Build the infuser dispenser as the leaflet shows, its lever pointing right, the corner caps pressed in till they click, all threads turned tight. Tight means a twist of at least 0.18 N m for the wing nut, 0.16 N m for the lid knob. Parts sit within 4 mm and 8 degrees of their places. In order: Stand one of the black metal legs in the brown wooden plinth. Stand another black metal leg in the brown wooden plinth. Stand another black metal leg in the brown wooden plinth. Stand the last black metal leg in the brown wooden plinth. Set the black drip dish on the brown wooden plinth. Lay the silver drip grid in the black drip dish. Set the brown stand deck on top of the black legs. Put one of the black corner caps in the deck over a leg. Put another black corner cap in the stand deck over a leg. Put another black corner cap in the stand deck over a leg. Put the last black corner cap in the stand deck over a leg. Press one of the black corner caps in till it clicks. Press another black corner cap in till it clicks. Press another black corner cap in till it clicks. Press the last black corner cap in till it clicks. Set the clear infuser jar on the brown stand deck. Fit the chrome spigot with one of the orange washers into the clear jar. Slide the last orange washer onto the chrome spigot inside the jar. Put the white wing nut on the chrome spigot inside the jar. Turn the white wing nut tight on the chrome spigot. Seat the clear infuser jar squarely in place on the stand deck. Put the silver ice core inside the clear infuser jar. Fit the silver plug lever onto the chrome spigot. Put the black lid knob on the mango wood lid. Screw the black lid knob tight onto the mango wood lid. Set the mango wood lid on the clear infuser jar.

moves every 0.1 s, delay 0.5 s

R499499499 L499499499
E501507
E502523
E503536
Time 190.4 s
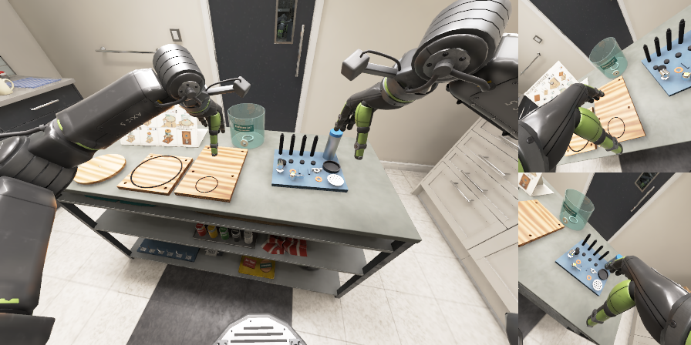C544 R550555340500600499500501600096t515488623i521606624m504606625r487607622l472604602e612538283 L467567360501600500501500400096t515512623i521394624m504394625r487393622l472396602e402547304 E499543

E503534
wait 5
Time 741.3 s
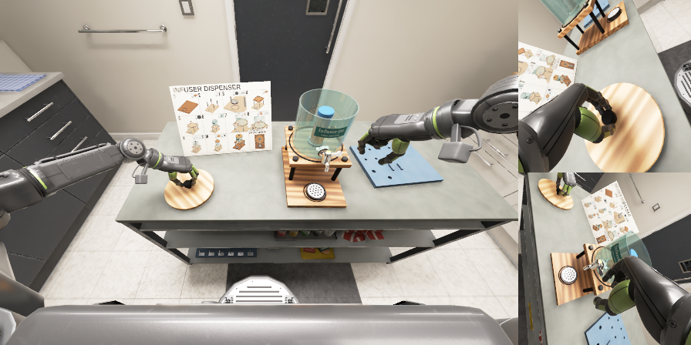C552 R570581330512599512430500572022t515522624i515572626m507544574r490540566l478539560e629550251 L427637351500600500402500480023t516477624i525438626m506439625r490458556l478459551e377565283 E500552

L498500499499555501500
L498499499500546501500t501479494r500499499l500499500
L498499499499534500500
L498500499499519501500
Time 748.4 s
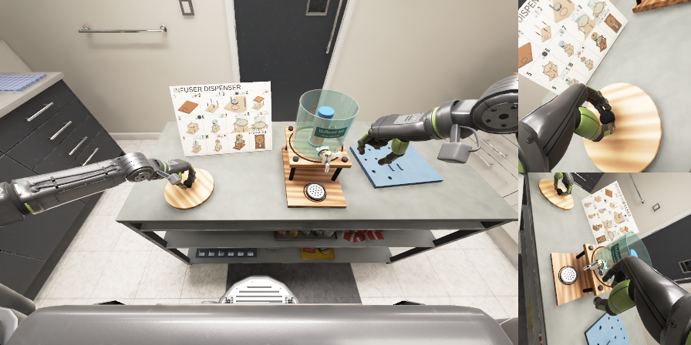C552 R571581330512599512430500572022t515522624i515572626m507544574r490540566l478539560e629550251 L427638351500600499452500413023t516475624i524437625m505435625r490459557l478459552e371561274 E500552

L501500499500538499500
L501500498500544499500
L501500498500550499500
L500500498500554500500e533509538
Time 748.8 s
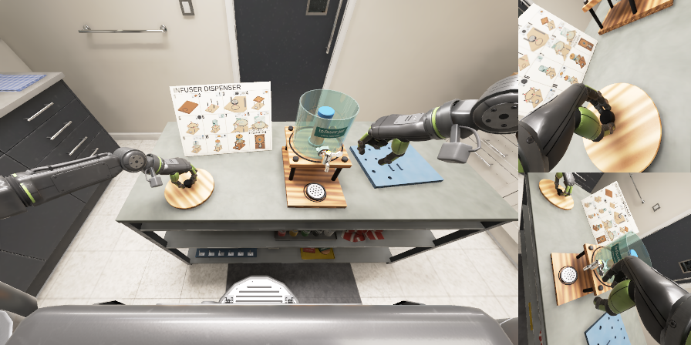C552 R571581330512599512430500572022t515522624i515572626m507544574r490540566l478539560e629550251 L427638351500600499418499443023t516475624i524437625m505436625r490458556l478458551e373562277 E500552

L500499498500556500500
L500499498499557500500
L500499498499557500500e547501537
L500499497499556500500
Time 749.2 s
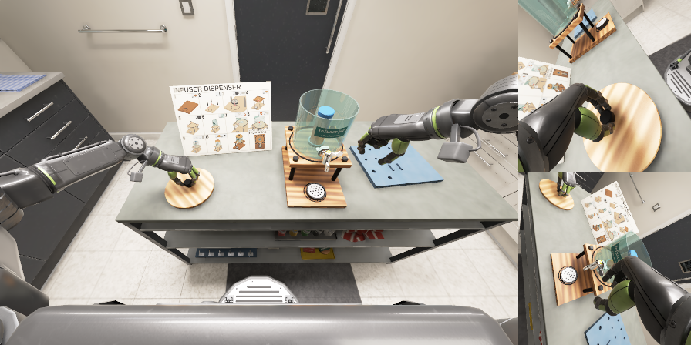C552 R571581330512599512430500572022t515522624i515572626m507544574r490540566l478539560e629550251 L427638351501600500400501505023t516474624i524437625m505436625r490457556l478458551e380566286 E500552

L499499497499547501500t499479494i498510497
L499499497499535501500
L499499497499521501500
hold
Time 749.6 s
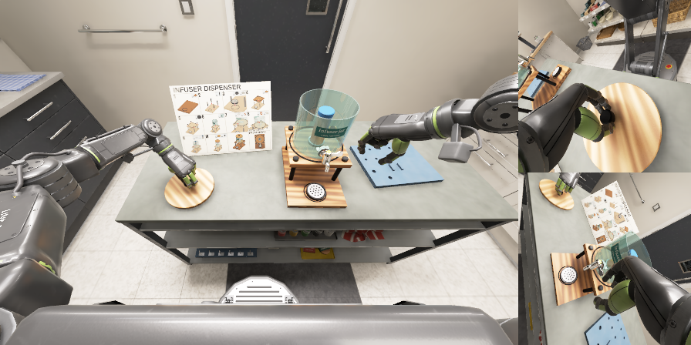C552 R571581330512599512430500572022t515522624i515572626m507544574r490540566l478539560e629550251 L427638351501600501428500570023t516474624i524436625m505435625r490457556l478458551e397568301 E500552

hold
Lt499482495i499508497m500508497
L499499499500501500500t500492498i500503499m500504499
Lt500501500i500499500m500499500
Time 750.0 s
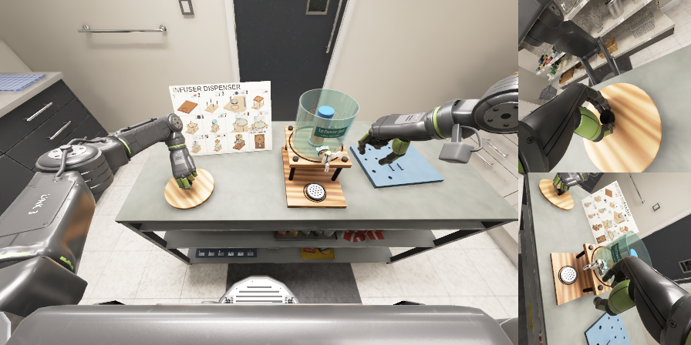C552 R570581329512599512430500572022t515522624i515572626m507544574r490540566l478539560e628550250 L427638350501600500474500596023t516474624i523437625m505435625r490457556l478458551e406567307 E500552

L499499498500500500500t500503500i500497500m500498500
Lt500504500i500496500m500496500
Li500497500
Lm500498500
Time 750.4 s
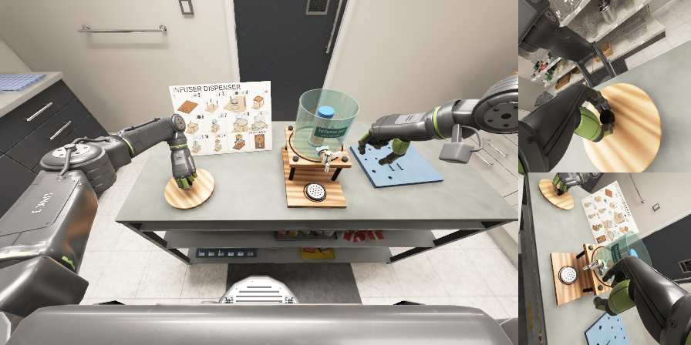C552 R570581330512599512430500572022t515522624i515572626m507544574r490540566l478539560e628550251 L427638350500600499475501597024t515474624i524436625m505435625r490457556l478458551e407567307 E500552

L500499499t500499500i500498500m500499500r500501502l500501501
L500499499500499500500i500498500m501499500r500502506l501502505
L500499499500482500500i500498500r500502504l500502504e493499496
L501499499501460500500r500501507l501502506
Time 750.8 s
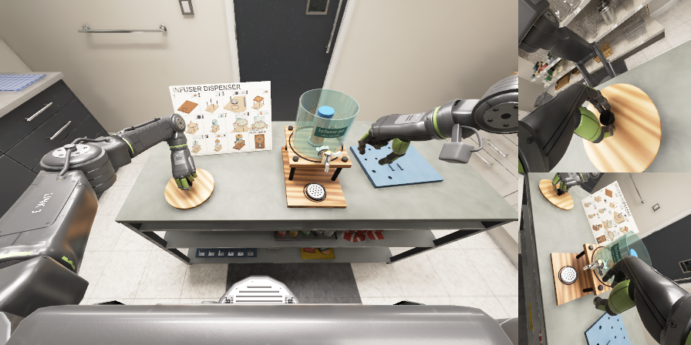C552 R570581330512599512430500572022t515522624i515572626m507544574r490540566l478539560e629550251 L427638350500600499475501597032t515478624i524432625m505431625r490457556l478458551e407567307 E500552

L500499499501447500500r500501505
L500499499500444500500l501500504e460501472
L499499499500443500500r500500502
L500499499500444500500r500500501l500500501
L501499499500444500500r500500501e462494460
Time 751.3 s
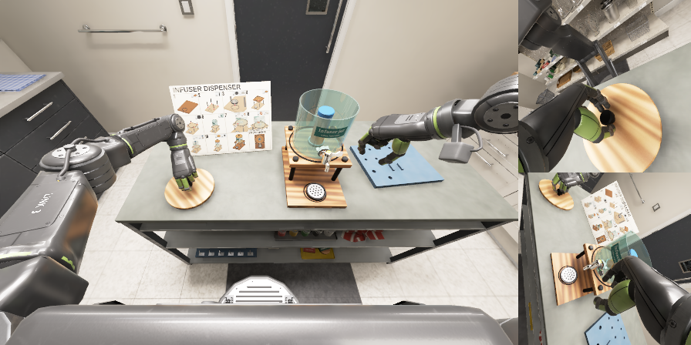C552 R570581330512599512430500572022t515522624i515572626m507544574r490540566l478539560e628550251 L427638350500600500458500591033t515478624i524430625m506430625r490459560l478460555e402567305 E500552

L501498500501445499500
L501498500501451499500e476487471
L500499499500459500500
L500499500500464500500e490485488
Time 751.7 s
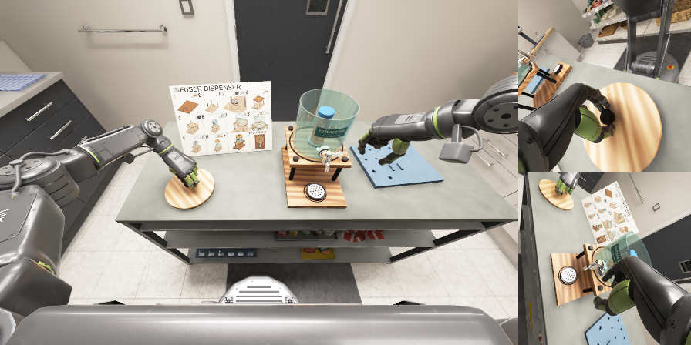C552 R571581330512599512430500572022t515522624i515572626m507544574r490540566l478539560e629550251 L427638350499600500405500532033t515478624i524430625m506430625r490460565l479461559e385567291 E500552

L500499500501468500500
L500498499501471500500
L501499498500473499500
L501499499500473499500e498506495
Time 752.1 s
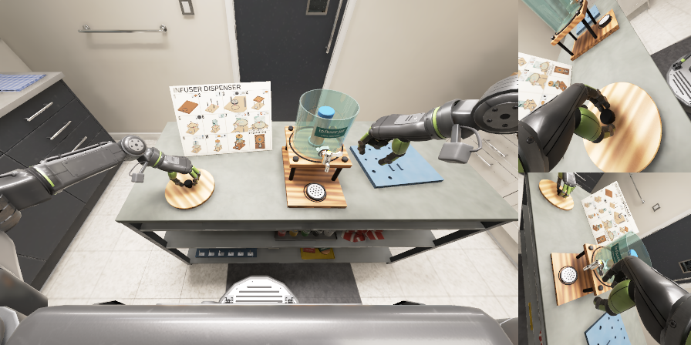C552 R571581330512599512430500572022t515522624i515572626m507544574r490540566l478539560e629550251 L427638351500600499409499459033t515478624i524430625m506430625r490460566l478461559e374562279 E500552

L500499500500472500500e499516494
L498499500500467501500e500521494
L498498501500463501500
L498498501500458501500
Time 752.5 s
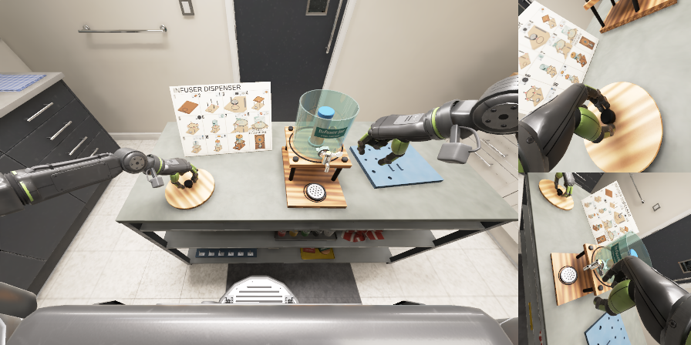C552 R571581330512599512430500572022t515522624i515572626m507544574r490540566l478539560e629550251 L427638351500600500436499423033t515478624i524430625m506430625r490460566l478461559e372558276 E500552

L499498501501452501500
L499499500501446501500
L498499500500444501500e527517532
L498499499500449501500
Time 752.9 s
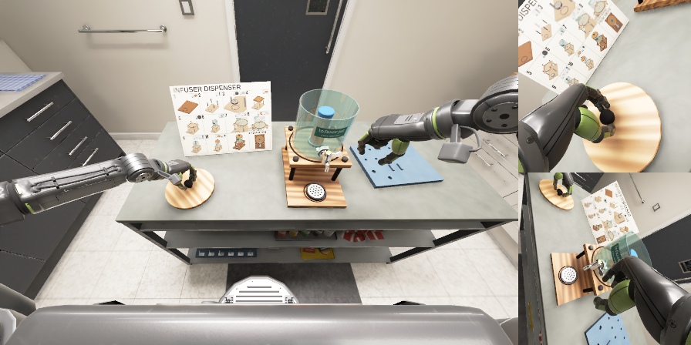C552 R571581330512599512430500572022t515522624i515572626m507544574r490540566l478539560e629550251 L427638351500600499483499401033t515478624i524430625m506430625r490460566l478461559e372565274 E500552

L499499499500460501500
L499500499500474501500t501498500
L499500499499487500500t501497500
hold
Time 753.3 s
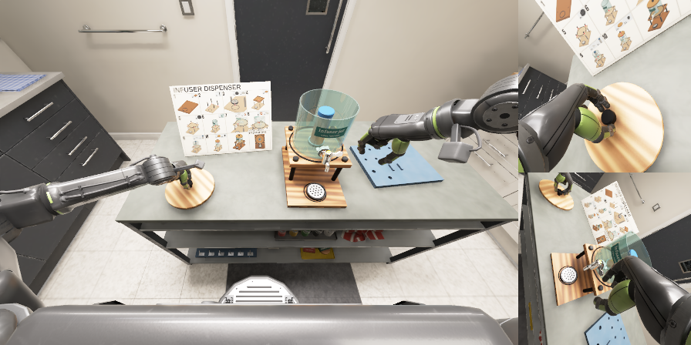C552 R571581330512599512430500572022t515522624i515572626m507544574r490540566l478539560e629550251 L426638352501600500546499411033t515478624i524430625m506430625r490460566l478461559e380572284 E500552

L499499499500500500500
Lt501497500
hold
Lt501498500i500504500m500505500
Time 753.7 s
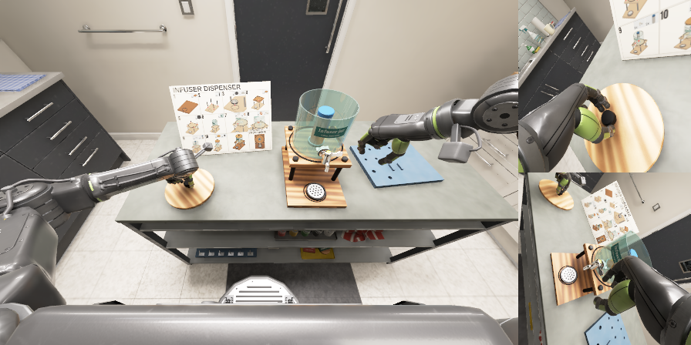C552 R570581330512599512430500572022t515522624i515572626m507544574r490540566l478539560e628550251 L426638351500600500584500446034t514479624i524430625m506430625r490460566l478461559e387576290 E500552

hold
Lt500499499i500504500m500505500
Li500504500m500505500
Li500504500m500505500
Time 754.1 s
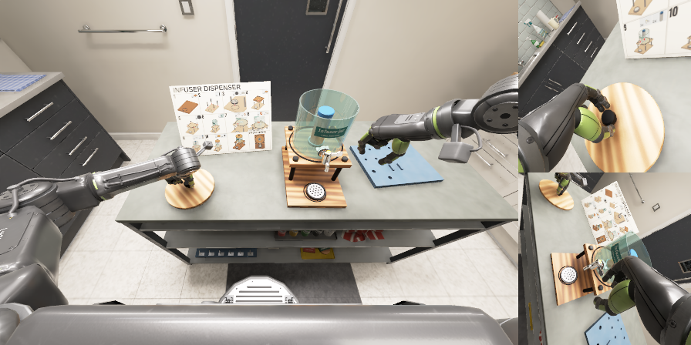C552 R570581330512599512430500572022t515522624i515572626m507544574r490540566l478539560e628550251 L426638351500600500584499446034t515478625i524430625m506430625r490460566l478461559e387576290 E500552

Lt501499500i500504500m500505500
Lt501499500i500504500m500500499
Lt501492499i499502499m500503498
Lt502474493i498510497m499511495r500500498l501499498
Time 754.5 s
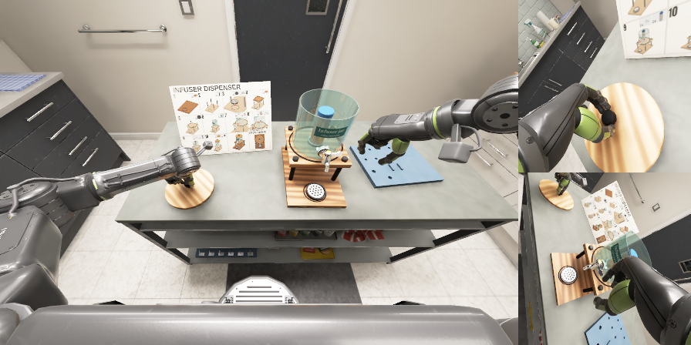C552 R570581330512599512430500572022t515522624i515572626m507544574r490540566l478539560e628550251 L426638351500600500584499446028t514479624i524435625m506436625r490460566l478461559e387576290 E500552

Lt504460485i497517493m499518492r500500497
L500500500500510500500m499518492l501500497
L500502500500531500500t505461484i497520492m499519491r500500497l500500498e482489485
L500504500500549499500t505459482i497521491m499520490r500500497l500500498
L501505499500555499500t506456480i497523490m500520489l500500498
L501506498500554499500m502518490r500500497l501499498
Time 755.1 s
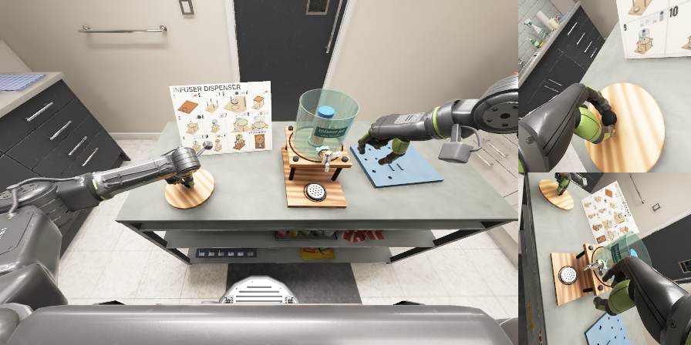C552 R570581330512599512430500572022t515522624i515572626m507544574r490540566l478539560e629550251 L426638351500600500584499446024t514477624i523437625m506439625r490460565l479461558e387576290 E500552

L502506497499551499500l501499498e482481479
L502507496499548499500t506457480r500499497l500499498e488481487
L502507496499539499500e493486493
L502506495500532499500t508458480m500520490r500499498l500500498e497490498
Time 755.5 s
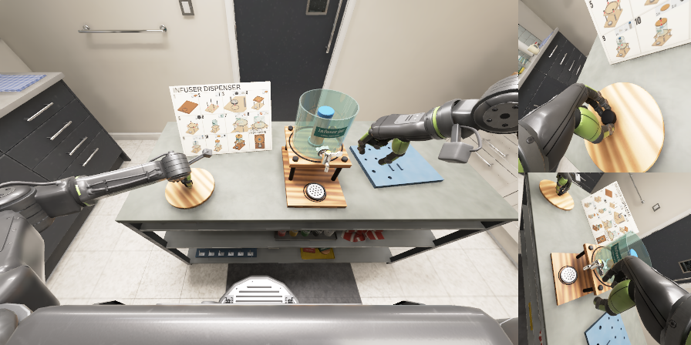C552 R570581330512599512430500572022t515522624i515572626m507544574r490540566l478539560e628550251 L426638352500600500548500412021t514475624i524437625m503442624r490460561l479460556e377571281 E500552

L501506495500528500500
L500506495499527500500
L500506496499527500500t510458481i493523490r499499499l500499499
L500506496499527500500
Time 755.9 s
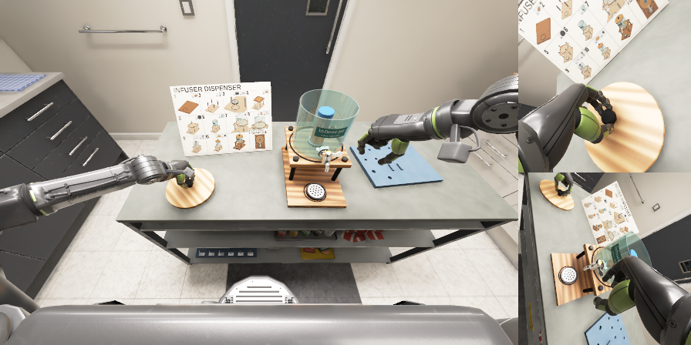C552 R571581330512599512430500572022t515522624i515572626m507544574r490540566l478539560e629550251 L427638353500600500479500402020t512475623i527438625m505440624r490459558l479459553e372563275 E500552

L500506495499528500500
L501506495499529500500i490525489r500499499e507508510
L501506494499534500500e511511515
L501506494499542500500t510459481i490526488m502516491e516514520
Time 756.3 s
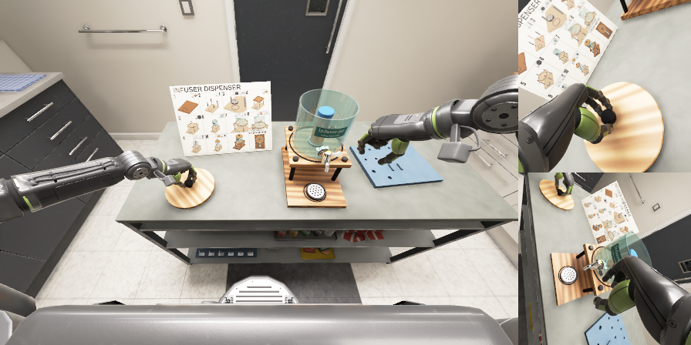C552 R570581330512599512430500572022t515522624i515572626m507544574r490540566l478539560e629550251 L427638352500600500437500422019t512474623i528438625m503441624r490458557l479459551e372560276 E500552

L500506494499548500500e523515528
L499506494499553500500i492529486m502515492e531514536
L499505495499556500500m499510495e538510539
L499503496499557500500t497460481i498530486m498503499e544507540
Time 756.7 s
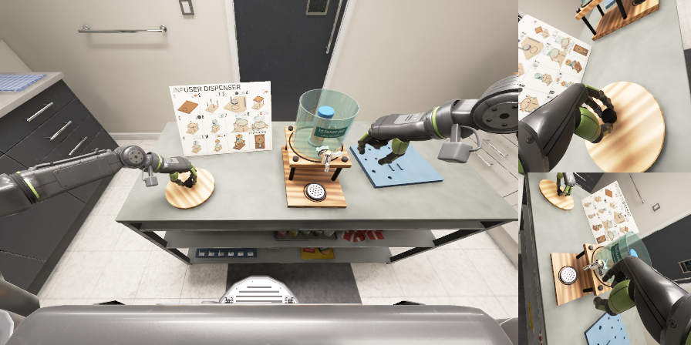C552 R570581330512599512430500572022t515522624i515572626m507544574r490540566l478539560e629550251 L427638353500600501414500449018t512473623i530438625m502443624r490458556l478458551e375563280 E500552

L497503496499557500500t493461481i499531486m499499502e547504538
L496503496499558500500e546502531
L496502496499552500500t499470485i497530488m499511494e539501523
L498498498500541500500t503480490i498518493m499514492e528498516
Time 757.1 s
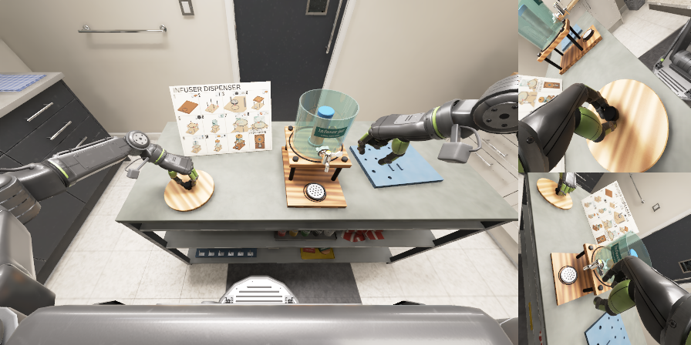C552 R570581330512599512430500572022t515522624i515572626m507544574r490540566l478539560e629550251 L427639352500600501402500517015t525472623i521434626m508450621r490457556l478458551e386567293 E500552

L499498498500527500500t498513508i502495503m500497504r500502507l501502506
Lt498510507i500500502m501493506r500503510l501503509
L500499499500503501500t498509506i499501501r500502509
Lt498502503i500505500
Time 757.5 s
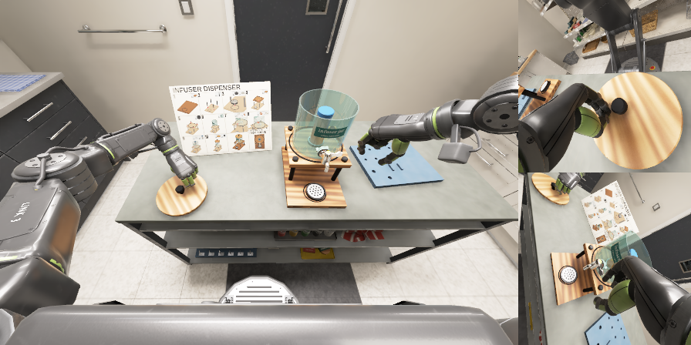C552 R570581330512599512430500572022t515522624i515572626m507544574r490540566l478539560e628550250 L427640350501600500453501588000t517451616i522446623m506452621r490457556l478458551e403568305 E500552

Lt498498501i500504500
L499499499t500489496i498505498m499505498r500500499l500499499
Lt503472486i496514493m499513492r500500497l500500498
L500498499t503470484i496515493m499515492l501500497
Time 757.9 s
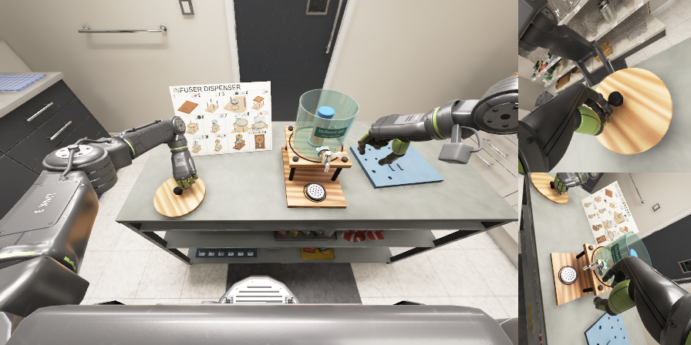C552 R570581330512599512430500572022t515522624i515572626m507544574r490540566l478539560e628550251 L427640350501600500475500597000t517459623i524445625m506451624r490460565l479461559e407568308 E500552

L500492499t502480491i497511496m500509495r500500497l501499497
L500486498t501492496i498506497m501502499r500500497l501499497
L499483498t499501500i499503499m501497502r500500497
L499484499t499503500i500502499m500496502r500500497l500500498
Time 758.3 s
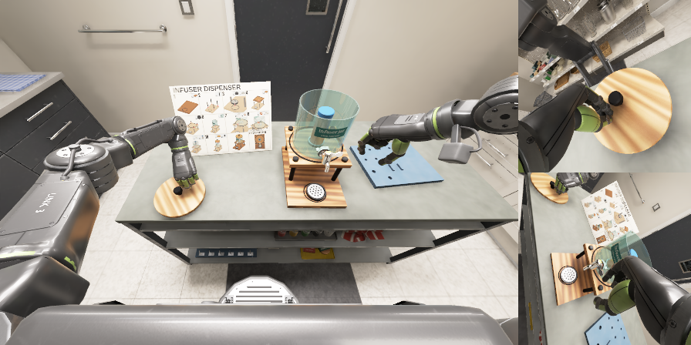C552 R570581330512599512430500572022t515522624i515572626m507544574r490540566l478539560e629550251 L427640350500600500475500597000t516457624i523448625m506450625r490460565l479461559e408568308 E500552

L499490499t498503500i500502500m500496502r500499497l500500498
Lt498502500r500499499l500499499
Lr500499500
L500499499l500500501
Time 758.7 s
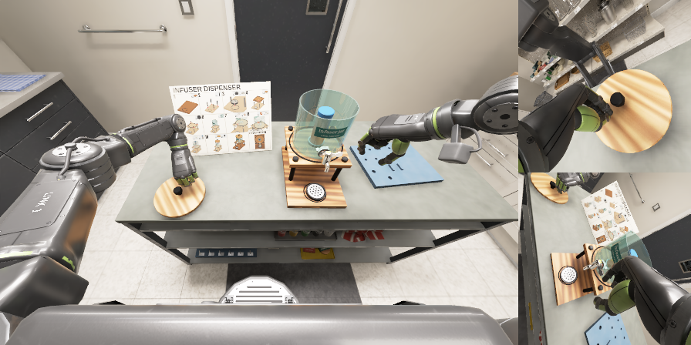C552 R570581330512599512430500572022t515522624i515572626m507544574r490540566l478539560e628550251 L427636350500600500475500597000t516453622i524447625m505455622r490460561l479460555e406565307 E500552

Lt499502500m500496502r500499501
hold
hold
L500499498
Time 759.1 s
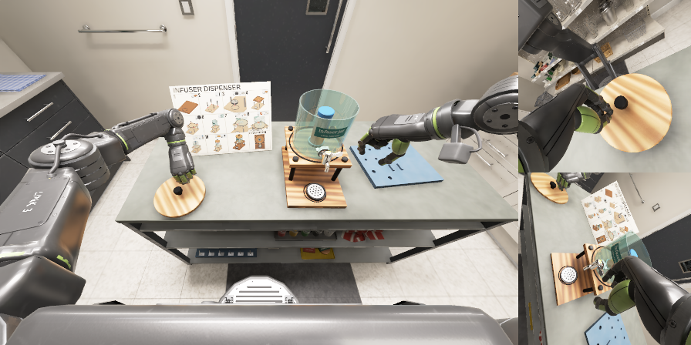C552 R570581330512599512430500572022t515522624i515572626m507544574r490540566l478539560e629550251 L427633350500600500475500597000t516455622i525447626m505454623r490459559l479459554e405564307 E500552

Lm499496502
hold
Lt499502500
Lm500498501
L499498498500496500500t500503501i500499500m500497501r500500501l500500501
L498498497500489500500t500513502i502488501m500488502r500500502l500500502
L496498496500481500500t500524502i501475502m501478501r499500503l501502503
L495498495501474500500t500525501i500480500m501476500r499499503l501502503
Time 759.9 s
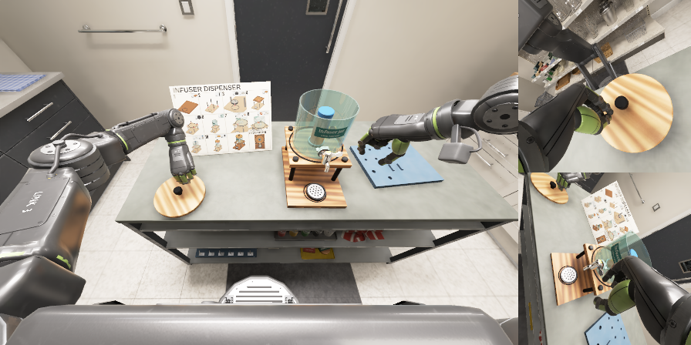C552 R570581330512599512430500572022t515522624i515572626m507544574r490540566l478539560e629550251 L427633350500600500475500597000t516457622i524448626m504451624r490458560l479460554e405564307 E500552

L495498495501470500500i499484499m501482499r500500502l500501503e476499485
L495498495500468500500i499493498r500500502e476498484
L495498495500468499500i499496499e474499479
L496498495500468499500m501499500r500501501e474500477
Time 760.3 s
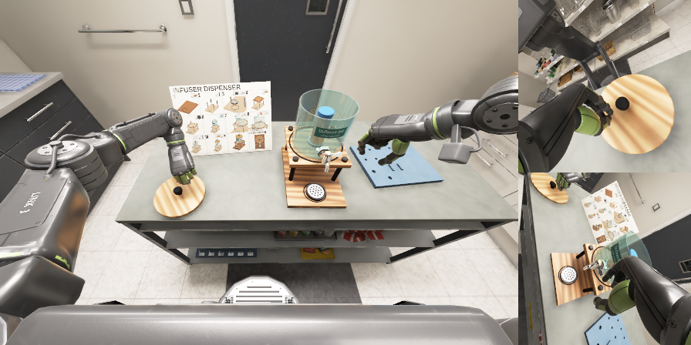C552 R570581330512599512430500572022t515522624i515572626m507544574r490540566l478539560e628550251 L426633349500600500465500594007t516464623i525442626m504443626r490458561l478460556e401565305 E500552

L496498494500468500500t500499501r500501501e474497476
L496497495500468500500
L495497495501468500500t500499500r500501501
L496497495501468500500
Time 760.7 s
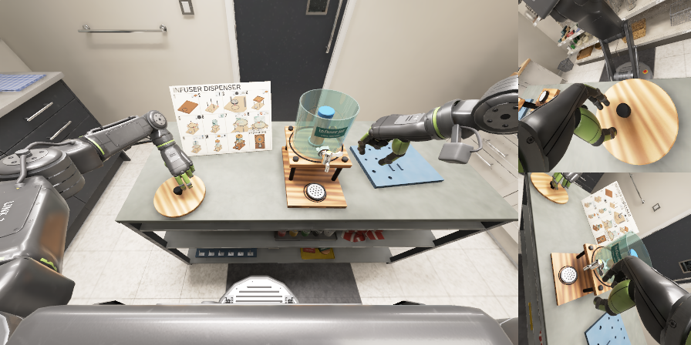C552 R571581330512599512430500572022t515522624i515572626m507544574r490540566l478539560e629550251 L425632348500600500428500569048t515485624i525422626m505422626r490458564l478462559e390564297 E500552

L496498494500468500500
L496498495500468499500
L496497495500468499500
L496497495500468500500e486489476
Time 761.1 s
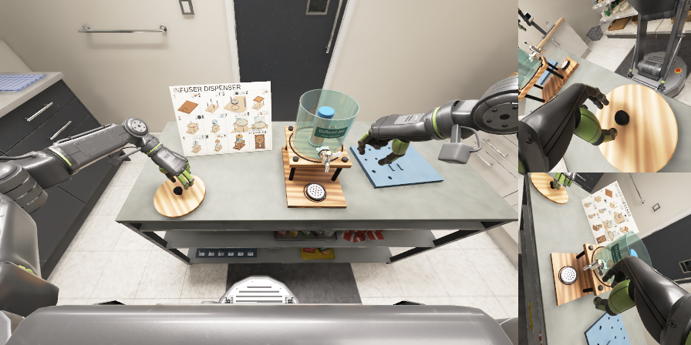C552 R571581330512599512430500572022t515522624i515572626m507544574r490540566l478539560e629550251 L423632346500600500404500528048t515485625i524422625m506421626r490459565l478461559e379563286 E500552

L496498495500472500500
L497498497501477500500
L498498498500485500500
L500498499500493500500
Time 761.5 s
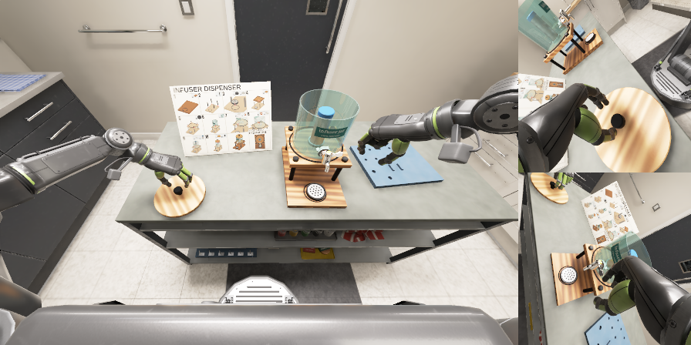C552 R571581330512599512430500572022t515522624i515572626m507544574r490540566l478539560e629550251 L421631345500600500402500481048t515485624i524422625m506421626r490460566l478461559e371561274 E500552

L500499499
hold
hold
L500506498t500496500i500502500m500503499
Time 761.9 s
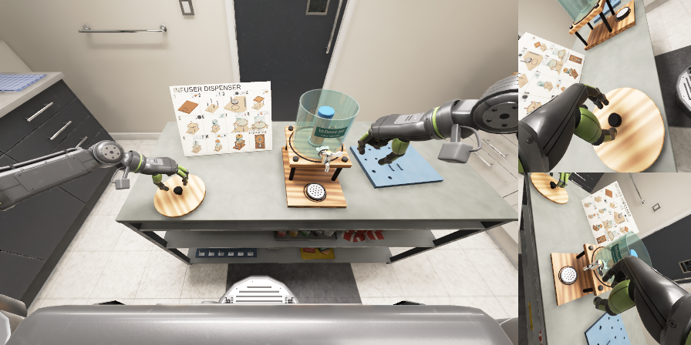C552 R571581330512599512430500572022t515522624i515572626m507544574r490540566l478539560e629550251 L419630344500600500416500446048t515485624i524422625m506421626r490460566l478461559e368558268 E500552

L499513497t501481497i499509499m500509498r500500498l501499499
L499517498t500493500i500503500m500504500r500500499l501499500
L499515498t501479495i499512498m500511497r500500498l500499499
L499509498t499508501i500498500m500498501r500500501l500500501
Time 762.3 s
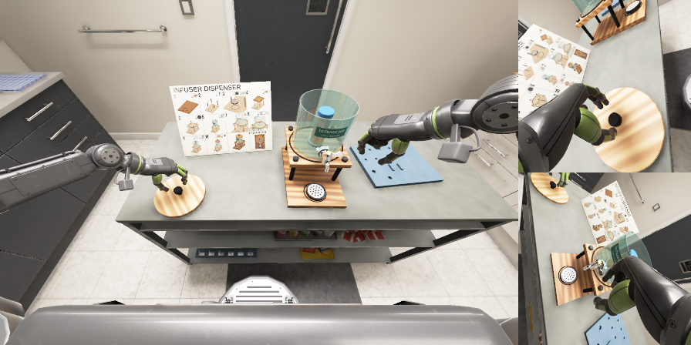C552 R570581330512599512430500572022t515522624i515572626m507544574r490540566l478539560e629550251 L419630344500600500418500443048t515485624i524422625m506421625r490460566l478461559e367557267 E500552

Lt499509501
L501501499t499512502i501495501m500495502
Lt500505501
Lt500501500
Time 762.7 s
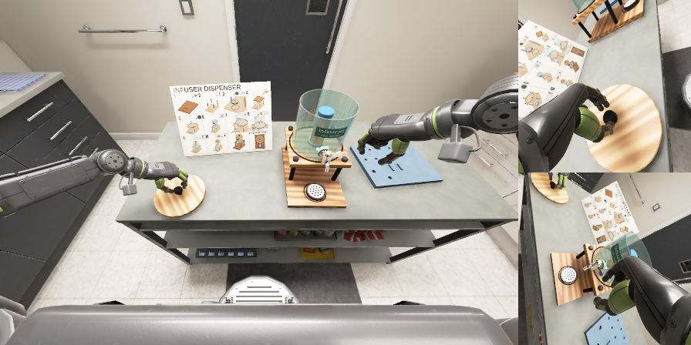C552 R571581330512599512430500572022t515522624i515572626m507544574r490540566l478539560e629550251 L419637343500600500418500443026t516471623i523430624m506430624r490460565l479460558e368560268 E500552

Lt500499500
Lt500494500i500505500m500506500
hold
Lt500495500i499506500m500506500
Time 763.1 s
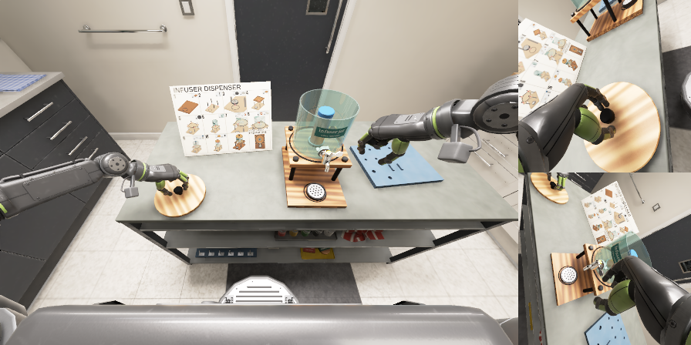C552 R571581330512599512430500572022t515522624i515572626m507544574r490540566l478539560e629550251 L419638343500600500418500443042t515482624i524425625m506426626r490460566l479461559e368560268 E500552

Lt500496500i500505500m500506500
Lt500496500i500505500m500501500
Lt500496500i500506500m500500499
Lt500499500i500501500m500502499
Lt501488497i499506498m500509497r500500499l500500499
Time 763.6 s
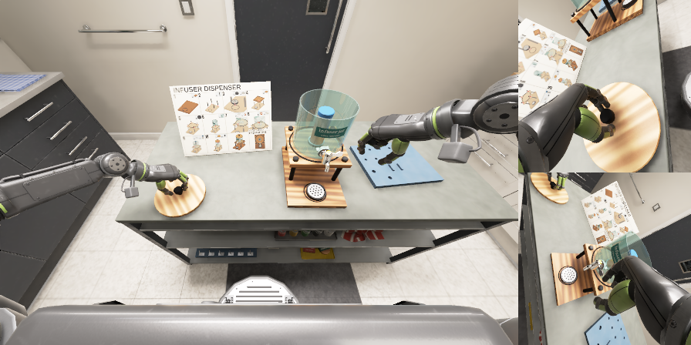C552 R571581330512599512430500572022t515522624i515572626m507544574r490540566l478539560e629550251 L419638343500600500418500443031t515476624i524430625m506430626r490460566l479461560e368560268 E500552

Lt502478493i498511496m499514495r500500497l500500497
Lt502476492i498512496m499514495l501500497
Lt502476492i498513496m499514495r500500497
Lt503475491i498513496m500514495r500500497l501499498
Lt503473490i498514495m500515494l501500498
Lt503472490m500516494r500500497l500500498
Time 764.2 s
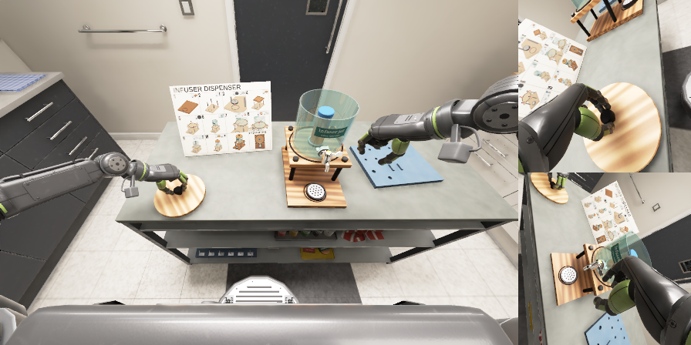C552 R571581330512599512430500572022t515522624i515572626m507544574r490540566l478539560e629550251 L419638343500600500418500443024t515473624i524434625m506433625r490460565l478461558e368560268 E500552

Lt503472489i498515495r500500497l500500498
Lt504471489l500500498
Li497515495r500499498l500499498
Lt504470488m499517493r500499498l500499498
Lt504469488i497516495
L499500499500510500500t504468487r500499499l500499499
